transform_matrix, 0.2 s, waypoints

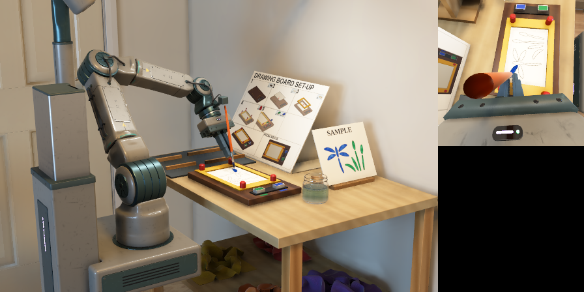R 437 159 73, 15 -57 -81, -97 -25 0, 6. Base. Camera -645 -1563 631, 50 83 -25, 85 -52 -1
matrix: 0.200 -0.968 0.149 0.437 -0.785 -0.249 -0.567 0.159 0.586 -0.004 -0.810 0.073; gripper: 0.006
base: 0.000 0.000 0.000

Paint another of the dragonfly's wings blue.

matrix: 0.201 -0.968 0.149 0.427 -0.784 -0.250 -0.568 0.147 0.587 -0.002 -0.809 0.077; gripper: 0.000
